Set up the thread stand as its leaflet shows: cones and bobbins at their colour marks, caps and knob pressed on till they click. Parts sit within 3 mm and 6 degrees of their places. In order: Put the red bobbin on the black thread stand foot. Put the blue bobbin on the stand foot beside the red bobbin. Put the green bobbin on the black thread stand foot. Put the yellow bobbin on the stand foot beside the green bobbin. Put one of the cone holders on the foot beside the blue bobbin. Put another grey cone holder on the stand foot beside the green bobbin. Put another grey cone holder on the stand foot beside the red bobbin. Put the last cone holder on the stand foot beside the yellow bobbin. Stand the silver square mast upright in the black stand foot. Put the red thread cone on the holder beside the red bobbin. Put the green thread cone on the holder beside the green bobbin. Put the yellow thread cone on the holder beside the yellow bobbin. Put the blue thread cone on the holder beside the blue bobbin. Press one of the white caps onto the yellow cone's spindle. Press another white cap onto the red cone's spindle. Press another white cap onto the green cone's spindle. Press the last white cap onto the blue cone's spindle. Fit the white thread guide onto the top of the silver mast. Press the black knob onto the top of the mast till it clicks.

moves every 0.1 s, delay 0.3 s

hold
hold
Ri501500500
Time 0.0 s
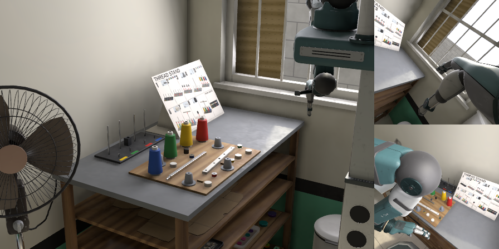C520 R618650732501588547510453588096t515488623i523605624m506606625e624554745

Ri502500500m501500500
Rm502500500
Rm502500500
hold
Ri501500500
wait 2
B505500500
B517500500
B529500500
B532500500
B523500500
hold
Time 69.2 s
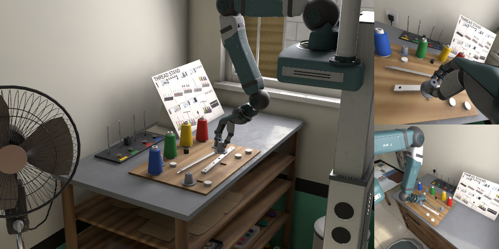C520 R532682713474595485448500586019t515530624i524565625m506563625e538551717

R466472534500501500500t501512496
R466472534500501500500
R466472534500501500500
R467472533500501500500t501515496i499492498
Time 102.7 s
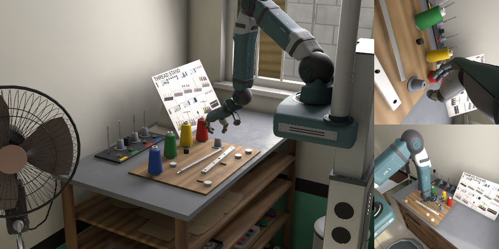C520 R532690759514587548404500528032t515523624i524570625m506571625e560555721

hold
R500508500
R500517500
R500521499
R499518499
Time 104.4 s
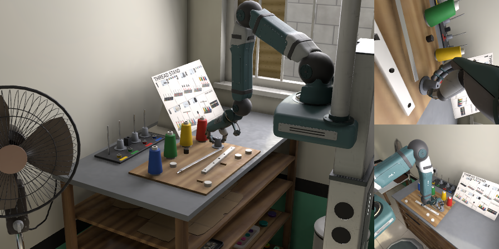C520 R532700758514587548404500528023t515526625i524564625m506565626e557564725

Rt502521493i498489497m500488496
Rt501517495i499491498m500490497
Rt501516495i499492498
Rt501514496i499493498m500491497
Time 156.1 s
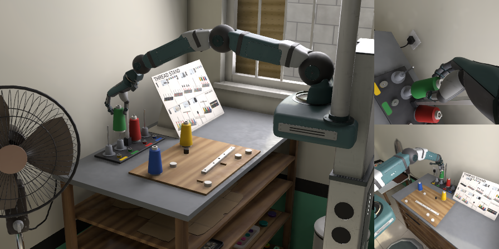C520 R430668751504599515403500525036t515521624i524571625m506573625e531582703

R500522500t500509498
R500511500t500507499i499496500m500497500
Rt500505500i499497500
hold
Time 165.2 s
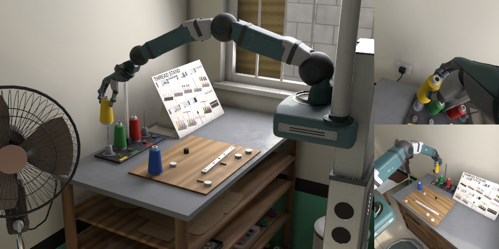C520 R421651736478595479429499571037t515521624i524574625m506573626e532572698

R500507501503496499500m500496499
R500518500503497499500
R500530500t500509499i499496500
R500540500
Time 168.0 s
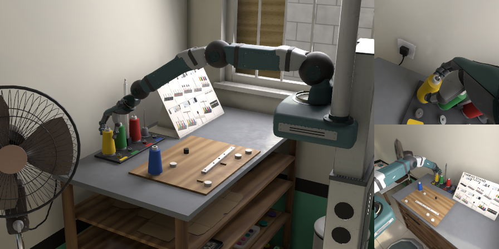C520 R422685737480596481426498567051t515514625i523580625m506580625e528595699

R516459486501498499500
R525464477501496498500
R533475470502495498500
R537488465502494497500
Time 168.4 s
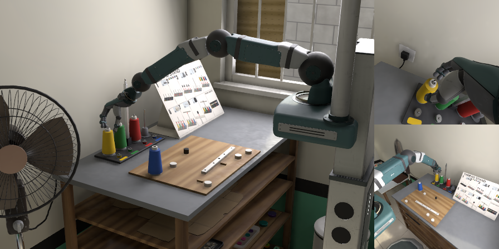C520 R424675735480596481425497567051t515513625i523580625m506580625e529586699

R539497463502493497500
R540503462502493497500
R540506462502493497500
R540508462502493497500
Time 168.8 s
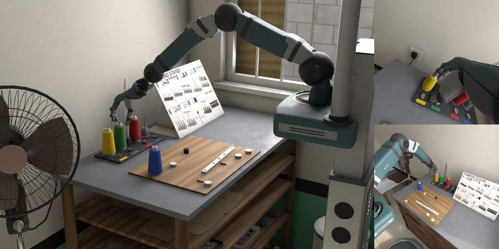C520 R438666722484597483421498561051t515513625i523580625m506580625e535563694

R539509462502492497500
R539510463502492497500
R537511465501493497500
R528511473501494498500
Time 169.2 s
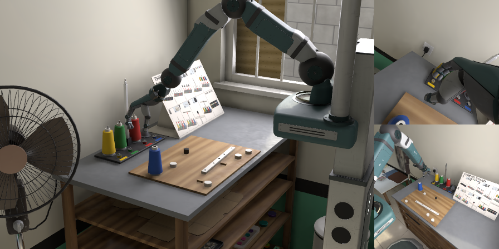C520 R455668707488598485415498552051t515513625i523580625m506580625e541550687

R517511482501496498500
R507507490500498499500
R502503496
hold
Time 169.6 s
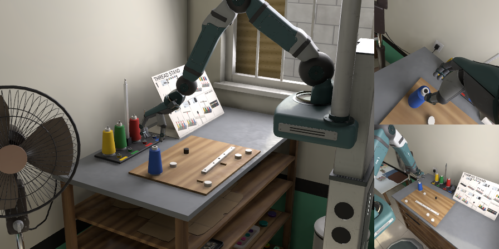C520 R469673695492599486410499544051t515513625i523580625m506580625e543545682

hold
hold
R500507500
R500514500
R500521500
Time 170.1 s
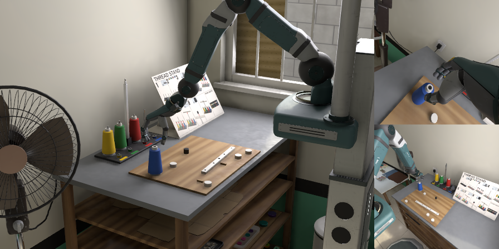C520 R470674693493599486410500543051t515513625i523580625m506580625e543545682

R500523500
R501521500
R501517500
R500509500
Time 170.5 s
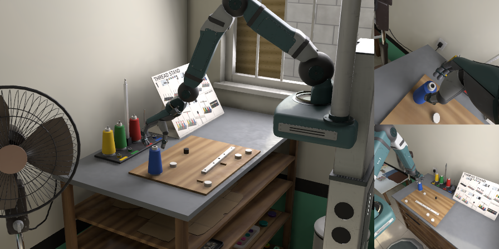C520 R470679693493599486410500543051t515513625i523580625m506580625e540549682

R500503500
hold
Rt500506500i500495500m500495500
hold
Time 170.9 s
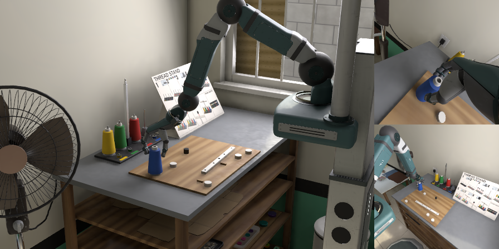C520 R470686693493599486410500543051t515513625i523580625m506580625e537554683

Rt500506500i500495500m500495500
Rt500501500i500499500m500499500
Rt501510498i500495499m500495498
Rt501520495i499490498m500490497
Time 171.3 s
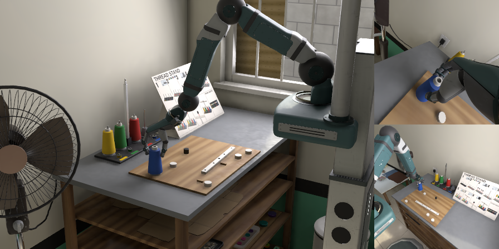C520 R471686693493599486410500543042t515518625i523576625m506576625e536555683

Rt502527492i499487497m500487496
Rt502523494m500489497
Rt502520495i499488498
Rt501518496i499490499m500490498
Rt501516497i499492499m500492499
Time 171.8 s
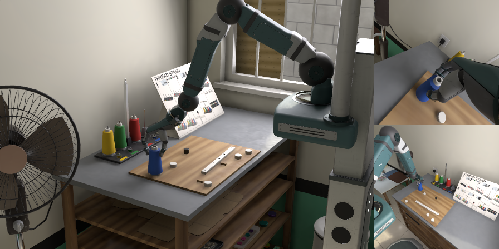C520 R471686693493599486410500543035t515523624i524573625m506573625e536555683

R500498501t501511498i499494499m500495499
R499492506500501500500t500508499i499496499m500496499
R498485514500503500500t500505499i499497499m500497499
R495479528500505500500t500504499i499498499m500498499
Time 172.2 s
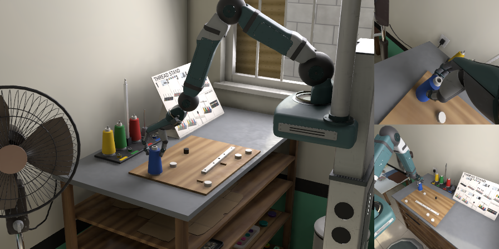C520 R471686693493599486410500543035t515522624i524573625m506573625e536555683

R493476542500507500500t500503500
R491476550500509500500t501505499i500498500
R491479552500509500500t501509499i500496500m500496500
R492481552500508500500t501512498i500495500m500496499
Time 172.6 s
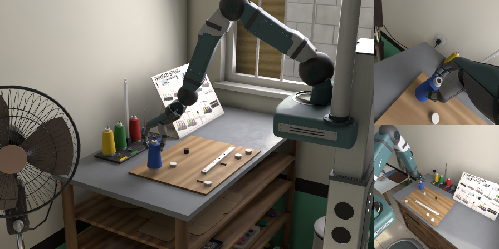C520 R470681699493599486411500546037t515521624i524573625m506573625e539551685

R492481553500508500500t501511498i499495499m500495499
R492481554500508500500t500509498
R492482554500508500500t500507499i499496499m500496499
R492482554501507500500t500505499
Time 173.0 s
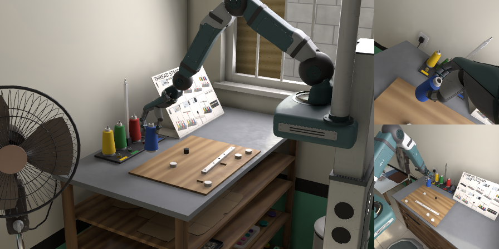C520 R465672720491599487418500557036t516522624i524573626m506573626e544549693

R492482553501507501500m500497499
R492482553501507501500i500497500
R492482553500507500500
R492482554500506500500t501508499i500496500m500497499
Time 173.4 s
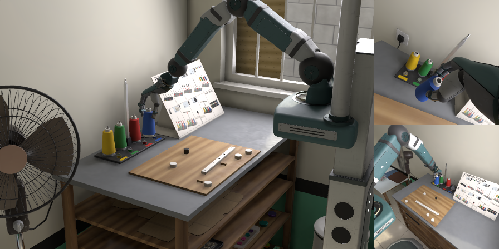C520 R461664743490599488425501566037t515521624i524573625m506573625e546551701

R492482554501506500500t501507499
R492484553501506501500t501506499i499497499
R492486550501505501500t501505499
R494493539501504500500t500504500i499498500m500498500
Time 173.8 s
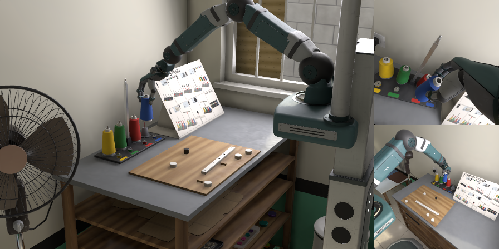C520 R458656765489599489432501574037t515521624i524573626m506573625e546558709

R496498527t500506500i500497500
R498500514t500508498i500496499m500496499
R500500504500501501500t500507499m500497499
Rt501505499i499497499
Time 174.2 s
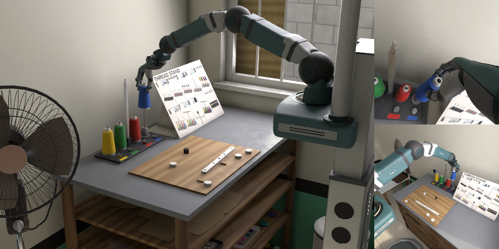C520 R454651785488599490438500578037t516520624i524573625m506573625e545569717

Rt501504500i499498500
R500499501t501505499
Rt500507499i500497500
R500499500t500506499
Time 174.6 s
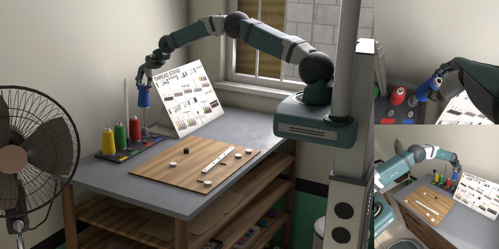C520 R454651789488599490439500579037t515521625i524572625m506573625e545573719

Rt500505499
Rt500504500i499498500m500498500
R500501501t500503500m500499500
R500504502
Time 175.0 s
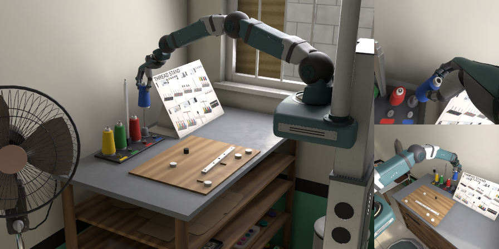C520 R454651789487599490439500579037t516521625i524573626m506573625e545573719

R500510502i500498499
R500517501t500503499
R500527500
R500534500i500499500
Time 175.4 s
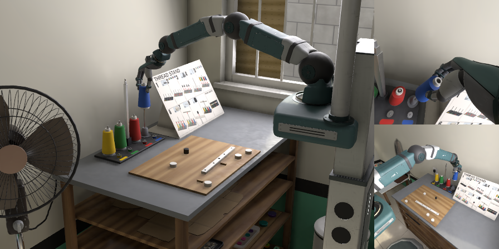C520 R454652789487599490439500579038t516520625i523573626m506573626e545574719

R500538500t500506499i500498500m500498499
R500538500t500510499i499496500m500496499
R501538500t500510498i499495499
R501537500
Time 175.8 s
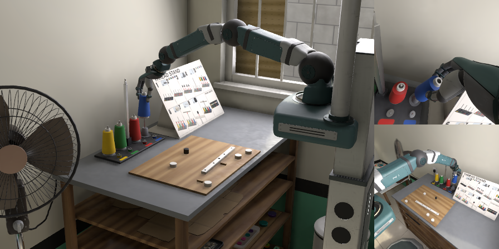C520 R453665789488599490439500579038t516520624i524573625m506573626e543580720

R500530500t501506499i500496499
R500520500t501505499m500497499
R500509500
R501503500
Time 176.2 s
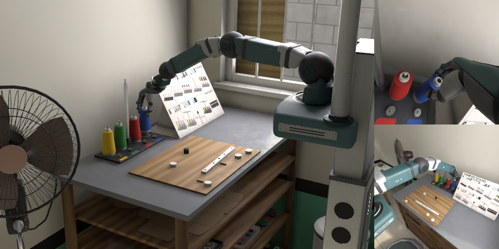C520 R454681789488599490439500579036t515521624i524573625m506573626e542592721

Rt500508499m500497499
Rt500510499i499496499m500496499
R500501500500500500500
hold
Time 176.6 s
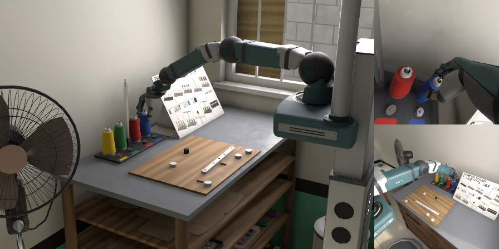C520 R454684789487599491439500579037t516520624i524572625m506572625e542596722

Rt500507499i499497500m500497499
Rt500502500i500499500m500499500
Rt500499500i500501500m500501500
Rt500497500i500503500m500503500
Rt500495500i500505500m500505500
